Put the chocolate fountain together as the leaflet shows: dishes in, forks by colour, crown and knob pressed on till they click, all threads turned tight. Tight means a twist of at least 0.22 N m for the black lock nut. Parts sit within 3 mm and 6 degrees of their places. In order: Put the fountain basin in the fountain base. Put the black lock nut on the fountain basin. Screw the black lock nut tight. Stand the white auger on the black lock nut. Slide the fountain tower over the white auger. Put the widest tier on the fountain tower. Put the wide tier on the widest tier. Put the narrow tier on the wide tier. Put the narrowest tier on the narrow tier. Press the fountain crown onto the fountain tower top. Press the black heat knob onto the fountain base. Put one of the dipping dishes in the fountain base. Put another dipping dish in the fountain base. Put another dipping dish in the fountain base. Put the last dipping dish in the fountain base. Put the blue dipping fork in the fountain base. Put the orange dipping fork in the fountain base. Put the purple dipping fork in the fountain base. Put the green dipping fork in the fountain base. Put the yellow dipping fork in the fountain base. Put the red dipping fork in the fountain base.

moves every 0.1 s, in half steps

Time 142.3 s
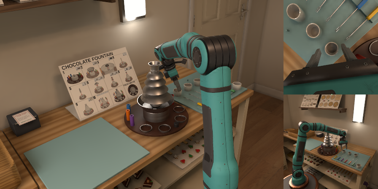C528 R544668581534594504513500401067

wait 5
R500496497
hold
hold
R501512496
R501528496
R503538497
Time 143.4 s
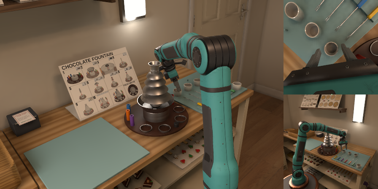C528 R544671580534594504513500401067

R501536498
R500526497
R500512497
hold
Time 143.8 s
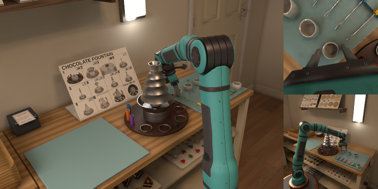C528 R544676580534594504513500401067

hold
R500498497500498500472
hold
hold
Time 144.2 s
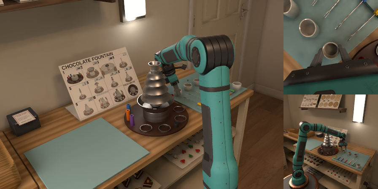C528 R544676580534594504514500401049

hold
R501484498
R501464498
R501432496
R501404490501496498500
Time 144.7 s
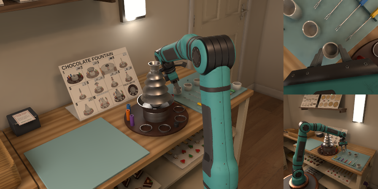C528 R544671580534594505514500401049

R500384482501492498500
R502374473500490500500
R503374463500490500500
R504376453500490500500
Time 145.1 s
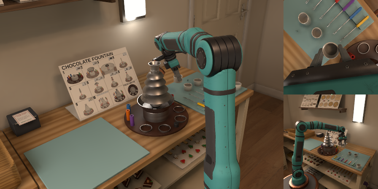C528 R544650576533594507520500402049

R503380444500490500500
R502384436500488500500
R502388430500488500500
R502392425500488500500
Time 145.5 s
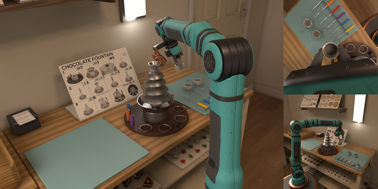C528 R545629566533594509527500404049

R501396419500486500500
R500400415498486499500
R498404408498486499500
R494410403500486500500
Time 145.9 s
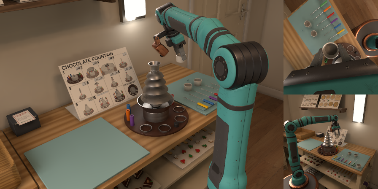C528 R545611551532594512535500406049

R494418397500486500500
R491426391500486500500
R486434388500486500500
R482444384500486500500
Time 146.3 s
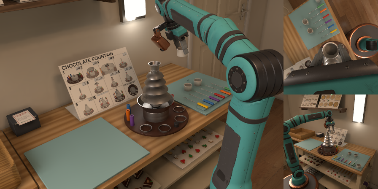C528 R543598532531594515544500410049

R477458380500488500500
R471476377499488502500
R462500379497488500500
R453524386499488502500
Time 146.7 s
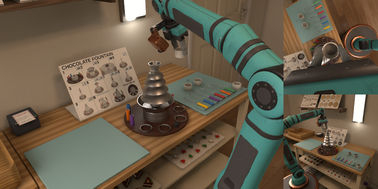C528 R538593511530594518551500414049

R446550400499488502500
R443572416499488502500
R439590436499488502500
R438602452499490502500
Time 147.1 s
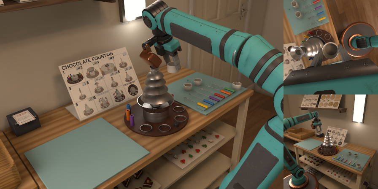C528 R529602496529594520556500417049

R440610469499490502500
R440614480499492502500
R443616490
R444618497
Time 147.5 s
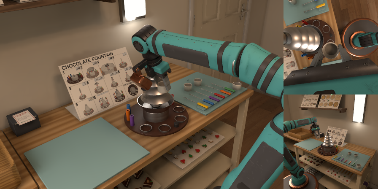C528 R517624491528594522561500421049

R445620505
R447620512
R449618516
R450618521
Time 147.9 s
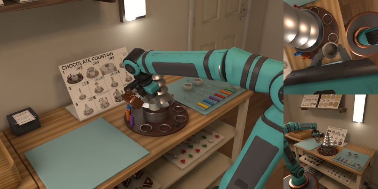C528 R508643492528594521561500421049

R453614523
R458608524
R465592522
R476570519
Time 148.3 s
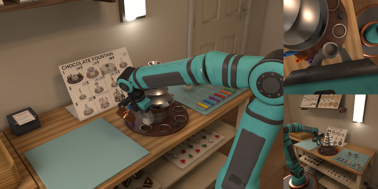C528 R500663496528594521561500421049

R485542511
R495520506
hold
hold
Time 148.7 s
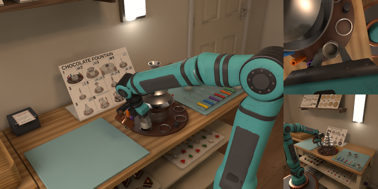C528 R497671499527594521561500421049

R501498498
hold
R501500498
R501506498
R501512498
R501514498
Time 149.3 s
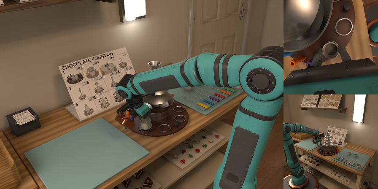C528 R497673499527594521561500421049

R500514500
R500514500
R501510498
hold
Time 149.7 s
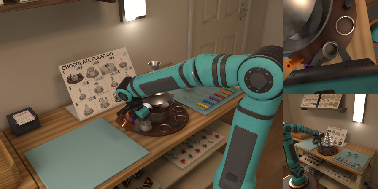C528 R497676499527594521561500421049

hold
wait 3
R500498500
R502500501
hold
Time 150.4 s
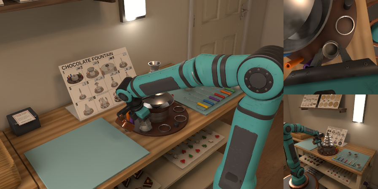C528 R497676499527594521561500421049

hold
R503498500500500500512
hold
hold
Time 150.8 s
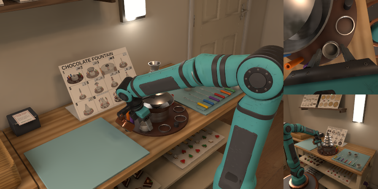C528 R497676499527594521561500421061

hold
R500494500
R500476500
R501450498
R505414494500498500500
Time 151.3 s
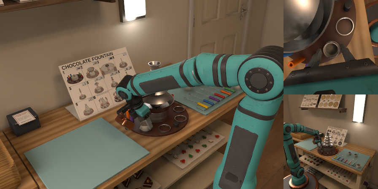C528 R497672499527594521561500421061

R515388489500496500506
R529374482
R542376476500496500500
R560382473500496500500
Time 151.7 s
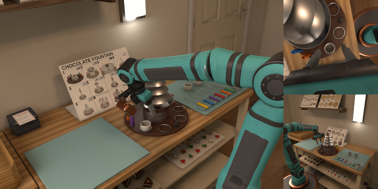C528 R501652496526594521563500422067

R578392475500494500500
R595406485501494498500
R606422499500494497500
R614442524500496497500
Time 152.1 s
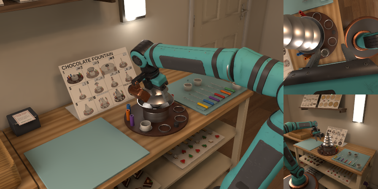C528 R517634493525594523566500425067

R614460548500496500500
R607480572501494498500
R597496589501494498500
R586510606500494497500
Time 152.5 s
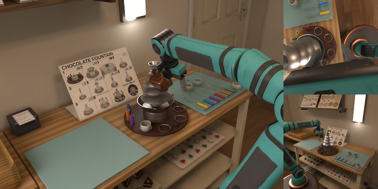C528 R534629502524594523569500427067

R575518615501494498500
R565524620501492498500
R557528623501492498500
R550534625501494498500
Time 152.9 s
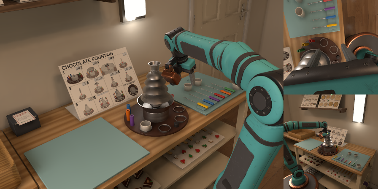C528 R547632522523594524572500430067

R545536626501494498500
R539540626501494498500
R535542628503492500500
R529546628503492500500
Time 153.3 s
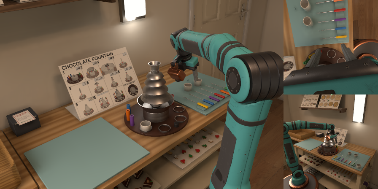C528 R554639545523594524574499433067

R528548627
R523550626501494498500
R519554625501494498500
R516558622501494498500
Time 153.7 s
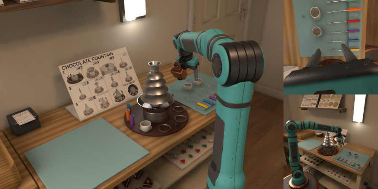C528 R559649571522594526577499437067

R513564620503494500500
R508570610
R507574593503496500500
R503568566
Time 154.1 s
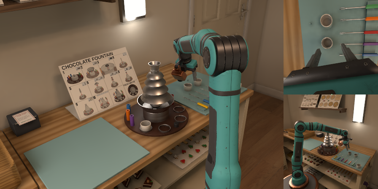C528 R561661591521594527579500439067

R503556539
R500534516
R499514504500498500500
hold
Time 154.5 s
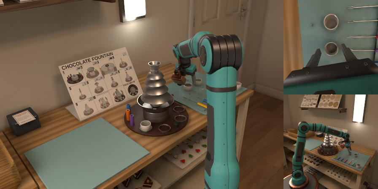C528 R561668596521594527580500440067

hold
hold
R501514498
R500530497
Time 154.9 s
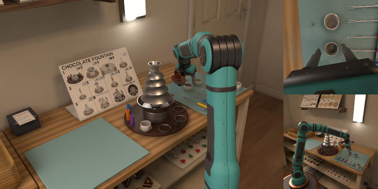C528 R561670596521594527580500440067

R500540497
R501536496
R501522498
R501512498
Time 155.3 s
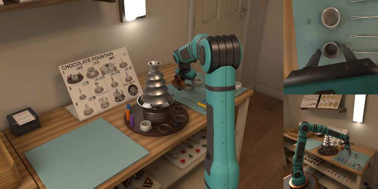C528 R561676596521594527580500440067

R500502497
hold
R500496497502500501472
hold
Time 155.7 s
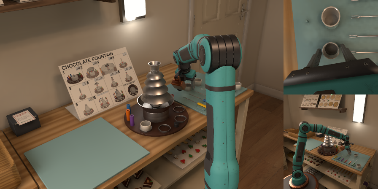C528 R561676596520594527580500440052

hold
hold
R500494497
R500478497
R501458493
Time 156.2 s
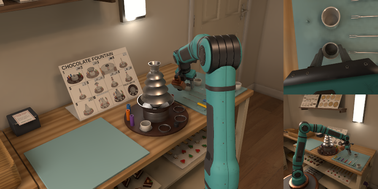C528 R561676596520594528580500440048

R501448469
R500448439500498500500
R496456407500496500500
R494464384500494500500
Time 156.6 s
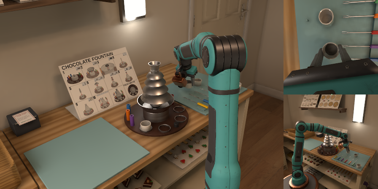C528 R561668590520594528580500441048

R493474370500494500500
R492480366500494500500
R489486366497492500500
R486490366497492500500
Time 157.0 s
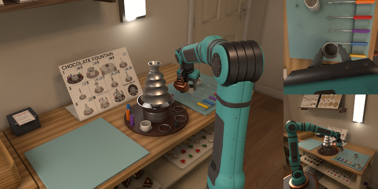C528 R559664564519594529583500444048

R483492367497492500500
R482492365500492500500
R480494367500492500500
R478496367500490500500
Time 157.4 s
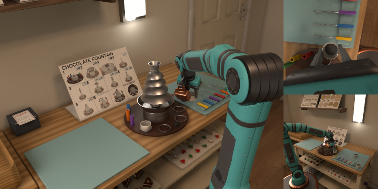C528 R556663540518594530586500449048

R472498367499490502500
R468500369499490502500
R464502371499492502500
R457504373499492502500
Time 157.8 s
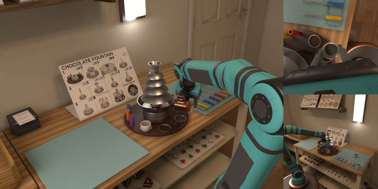C528 R552663520516594531589500454048

R447508378499492502500
R437510387499492502500
R423514409499492502500
R410518430497492500500
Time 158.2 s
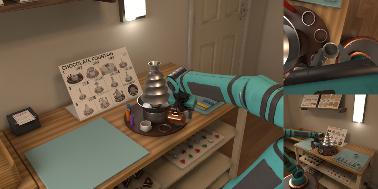C528 R540665496515593532591500458048

R401524467497492500500
R400526503
R415526527499496502500
R439522534
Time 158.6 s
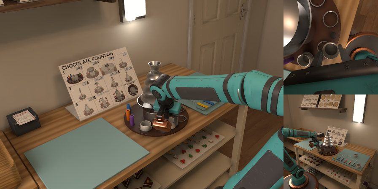C528 R523669494514594532592499461048

R468514525
R485506514500498503500
hold
hold
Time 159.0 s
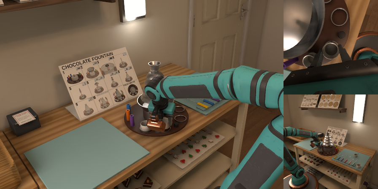C528 R519672497513594532593500462048

hold
R500502500
R503508500
R503514500
